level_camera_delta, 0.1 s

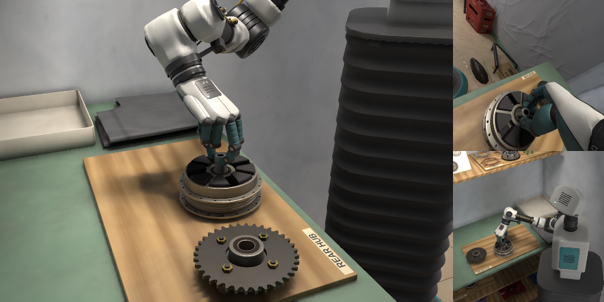R -12 368 740, 0 100 -3, 73 -2 -69, 18, tips 15 29 125, 24 63 125, 7 62 126, -10 43 56, -22 42 51. Base. Camera 471, 0 44 90, 100 0 0

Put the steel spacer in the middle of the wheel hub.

R502476490500504500531t500481499i500520500m500519499r500497503l500498503 B500500500
